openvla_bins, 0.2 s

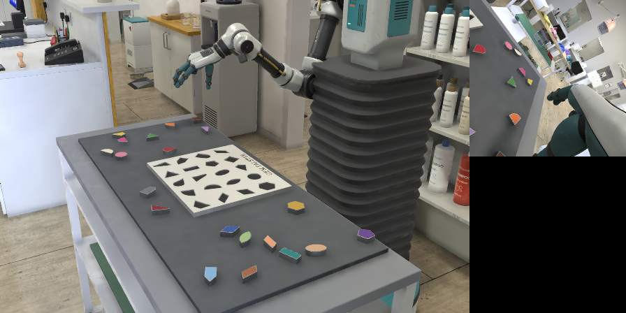R -141 -242 1673, -36 75 55, -85 -1 -53, 96, tips 15 -12 123, 23 106 124, 6 106 125, -10 40 66, -21 39 60. Base. Camera 1426, 0 -91 -41

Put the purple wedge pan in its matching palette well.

138 146 120 112 138 104 255 128 128 128 128 128 128 128 128 128 128 128 128 128 128 128 128 128 128
